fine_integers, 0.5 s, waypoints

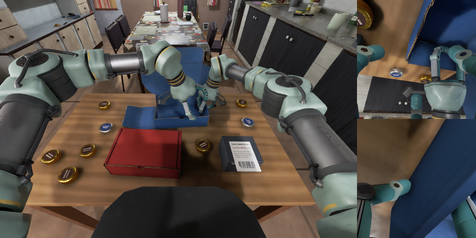R 667 -120 21, 1 19 -98, -6 98 19, 3, tips 0 -17 143, 5 3 142, -5 3 142. L 561 -61 136, 18 -43 -89, 63 74 -23, 94, tips 0 55 146, 48 -27 147, -47 -27 146. Base. Head 0 45. Camera 108 0 517, 70 0 -71, 0 -100 0
66661,-11999,2138,-880,31136,2946,311,0,-1654,14290,548,322,14225,-462,346,14214,56104,-6086,13602,8890,26282,-5085,9359,0,5488,14641,4756,-2720,14672,-4741,-2731,14644,0,0,0,6,7849

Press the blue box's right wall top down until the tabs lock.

66608,-12014,1967,-892,31152,2960,1307,0,135,13346,-1850,-1087,12199,1875,-1041,12226,53890,-10601,13645,16186,23416,805,10861,0,6162,14643,5434,-3144,14679,-5418,-3105,14651,1,3,-1,4,7847
